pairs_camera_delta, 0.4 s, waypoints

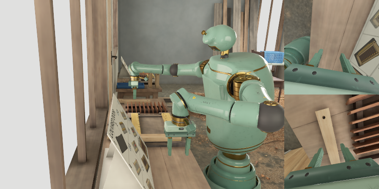R -53 12 1814, -1 96 26, 1 26 -96, 56. L 139 222 963, -2 96 27, -100 0 -7, 56. Base. Camera 553, 2 -96 -27

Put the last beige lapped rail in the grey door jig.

R: position x=-3 y=+33 z=+12 rotation rx=+0.3 ry=-0.2 rz=+0.7 | L: position x=+0 y=+0 z=+0 rotation rx=+0.0 ry=+0.0 rz=+0.0
